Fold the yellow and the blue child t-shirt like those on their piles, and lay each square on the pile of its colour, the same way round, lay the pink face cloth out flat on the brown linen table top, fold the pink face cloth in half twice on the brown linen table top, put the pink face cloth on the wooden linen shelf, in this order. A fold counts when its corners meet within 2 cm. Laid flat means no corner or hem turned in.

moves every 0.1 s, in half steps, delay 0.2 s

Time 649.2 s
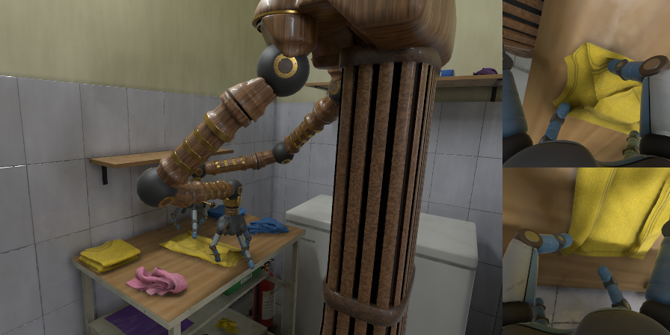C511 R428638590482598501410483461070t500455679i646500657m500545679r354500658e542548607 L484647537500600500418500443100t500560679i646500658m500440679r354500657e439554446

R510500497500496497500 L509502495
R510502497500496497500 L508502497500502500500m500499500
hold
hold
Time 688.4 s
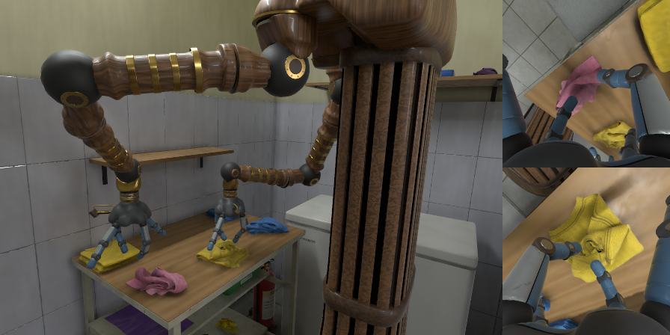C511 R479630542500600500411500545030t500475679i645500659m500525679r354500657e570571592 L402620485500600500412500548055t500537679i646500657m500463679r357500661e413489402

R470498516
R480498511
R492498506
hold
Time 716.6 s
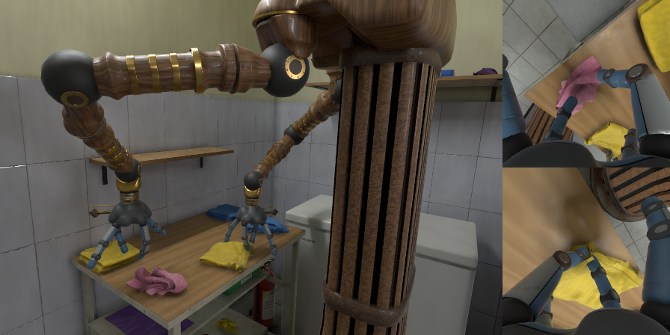C511 R502641548497600495454495411001t500491682i616500677m500512681r385500677e555525629 L402620485500600500412500548055t500537679i646500657m500463679r357500661e413489401

R488494507506492498500
R494496505
hold
hold
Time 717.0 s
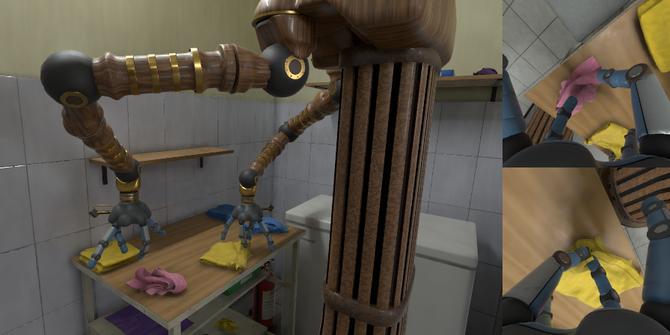C511 R498639550500600500460500409001t500491682i616500677m500512681r385500677e550523628 L402620485500600500412500548055t500537679i646500657m500463679r357500661e413489401

R502498503
R505500509500496500500
R506504518500494500500
R506508521500492500500
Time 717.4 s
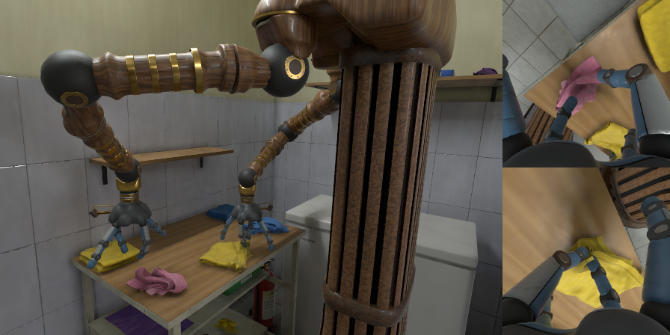C511 R499639551500600500460500408001t500491682i616500677m500512681r385500677e550522629 L402620485500600500412500548055t500537679i646500657m500463679r357500661e414489401

R505510516500490500500
R505514509
R504516502500498500500e493502495
R504518499e493504495
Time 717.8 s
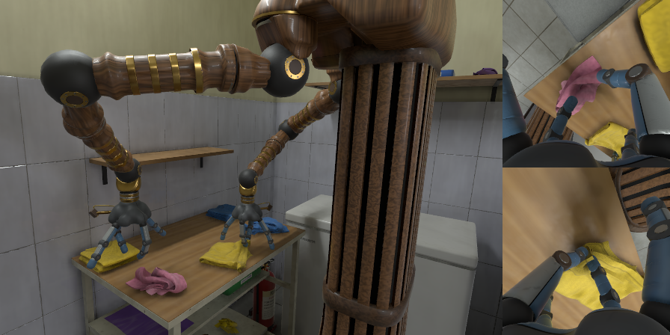C511 R499641555500600500466500406001t500491682i616500677m500512681r385500677e551521630 L402620485500600500412500548055t500537679i646500657m500463679r357500661e414489401

R503516498
R504510499
R503502500
hold
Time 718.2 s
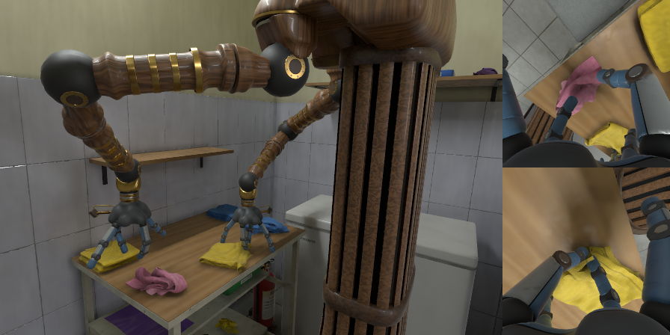C511 R499645554500600500466500406001t500491682i616500677m500512681r385500677e550522629 L402620485500600500412500548055t500537679i646500657m500463679r357500661e414489401

hold
Rt500513493
Rt500507495i505500497m500490494r494500498
Rt500492498i517500491m500505497r482500490
Rt500480498i522500488m500518498r476500486
R503498500t500479499i521500487m500522499r479500486
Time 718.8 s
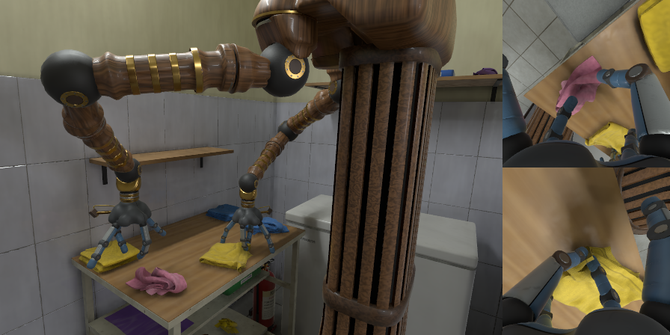C511 R499645554500600500466500406002t500490681i618500676m500511681r382500676e550522629 L402620485500600500412500548055t500537679i646500657m500463679r357500661e414489401

R503494500t500482499i514500489r484500488
R502492499t500493499i510500491m500509500
R502488499m500503500
R503482500i504500497
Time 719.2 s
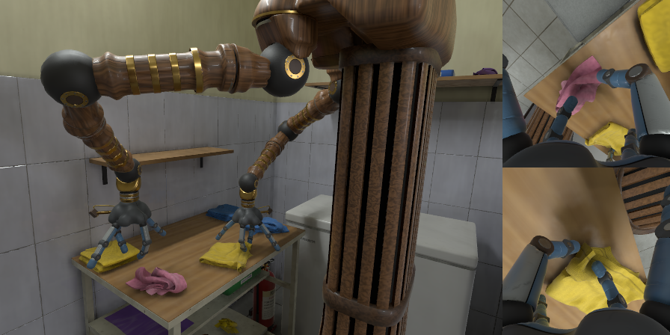C511 R499644554500600500466500406044t500468679i641500662m500531679r357500660e550522629 L402620485500600500412500548055t500537679i646500657m500463679r357500661e414489401

R503476500
R504468502
R505462503
R508458507
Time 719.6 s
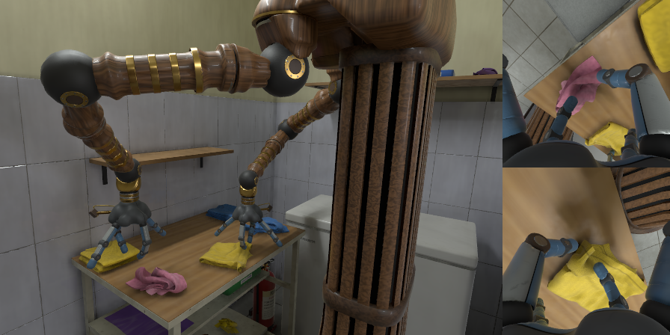C511 R500640554500600500466500406045t500467679i647500657m500532678r354500657e551519630 L402620485500600500412500548055t500537679i646500657m500463679r357500661e414489401

R510458510
R510460513
R511466511
R508480507
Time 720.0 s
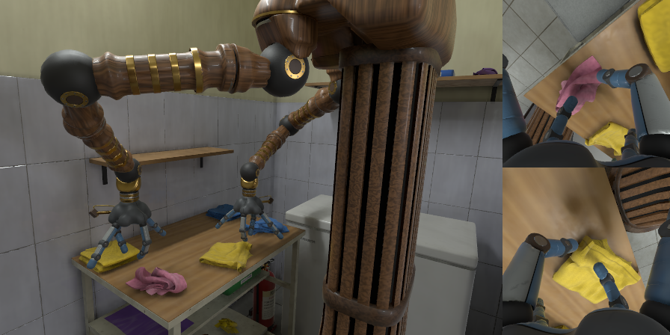C511 R501631556500600500466500406045t500467679i646500657m500532678r354500657e553513634 L402620485500600500412500548055t500537679i646500657m500463679r357500661e414489401

R504494502
hold
hold
hold
hold
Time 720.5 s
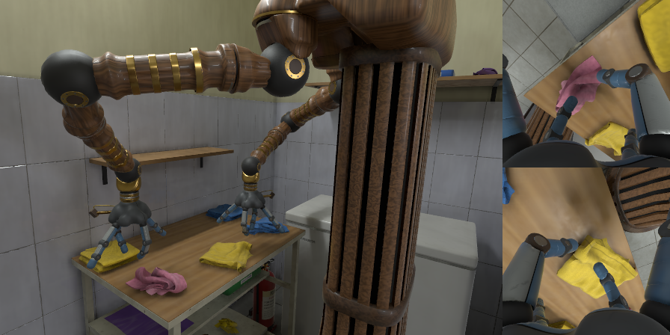C511 R502627557500600500466500406045t500467679i646500657m500532678r354500657e554511635 L402620485500600500412500548055t500537679i646500657m500463679r357500661e414489401

R498500494t500494500m500506500
R493500488500498500500t500488500m500512500
R490500485t500483500m500517500
R491502482498498501500t500482500m500519500
R488502479498498501500t500486500m500515500
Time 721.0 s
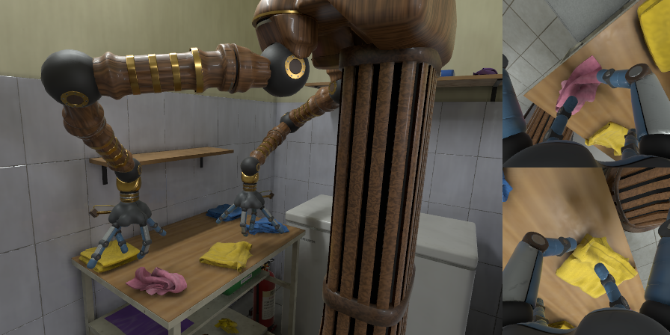C511 R500627556500600500467500406061t500459679i646500657m500540678r354500657e551512633 L402620485500600500412500548055t500537679i646500657m500463679r357500661e414489401

R488502479500496500500t500492500
R487504477e468504485
R486506476501498502500
R483506472
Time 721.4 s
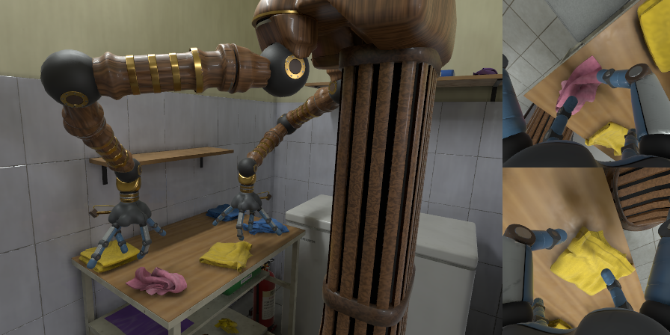C511 R497628551500600500469500405094t500443679i646500657m500556678r354500657e546514631 L402620485500600500412500548055t500537679i646500657m500463679r357500661e413489401

R482508471498498501500
R482510471
R479512471
R481512469
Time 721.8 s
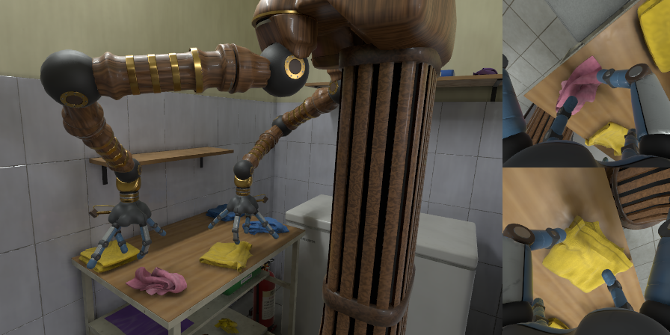C511 R493630545500600500470500405095t500443679i646500657m500557678r354500657e540517626 L402620485500600500412500548055t500537679i646500657m500463679r357500661e413488401

R482514474
R487516477
R492518483
R497518492
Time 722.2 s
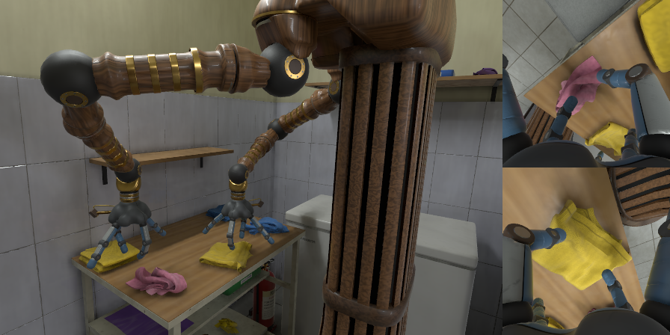C511 R488633538500600500470500405095t500443679i646500657m500557678r354500657e535522621 L402620485500600500412500548055t500537679i646500657m500463679r357500661e413488401

R500520500
R503524500
R504526499
R503524500
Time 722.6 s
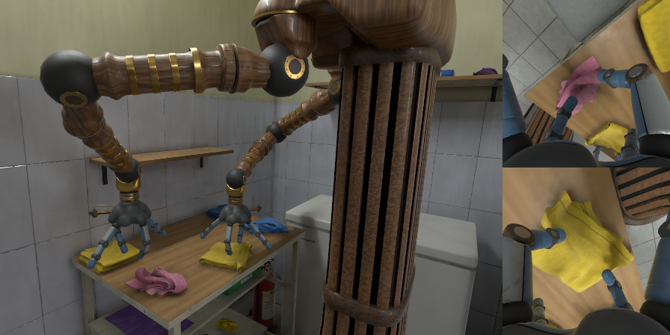C511 R487638537500600500470500405095t500443679i646500657m500557678r354500657e535525619 L402620485500600500412500548055t500537679i646500657m500463679r357500661e414488401

R503522500e494508492
R503522500
R503518500
R503510500500500500500
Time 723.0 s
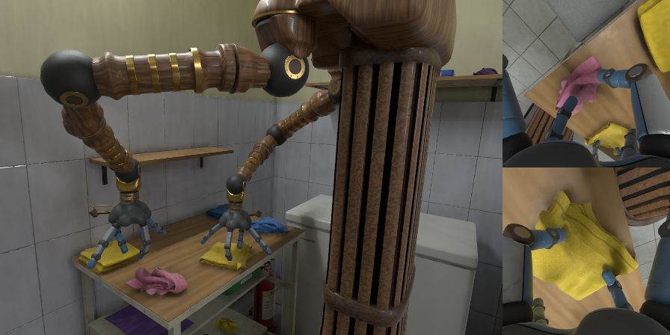C511 R487644537500600500470500405095t500443679i646500657m500557678r354500657e534527618 L402620485500600500412500548055t500537679i646500657m500463679r357500661e413489401

hold
hold
R506500498500504500500
R510500497500506500500m500500501
